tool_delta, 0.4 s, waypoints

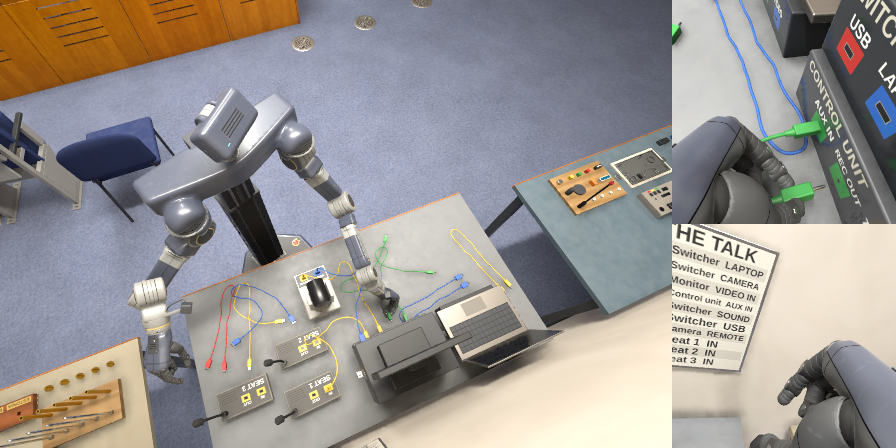R -414 1001 31, 30 88 -36, -12 -34 -93, 16, tips 15 25 124, 15 69 125, 6 43 74, -10 40 66, -21 39 59. L 219 1434 264, -2 74 -68, -87 -34 -35, 2, tips 16 -35 124, 16 -58 125, 6 -45 63, -10 -43 56, -22 -42 51. Base. Camera 1477, 0 90 43, 100 0 0

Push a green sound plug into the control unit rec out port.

R500500500501500500501t500500500i500500500m500500500r500500500l499500500 L506499507501495499498t501491497i501508497m500501501r499500500l501500501 B500500500
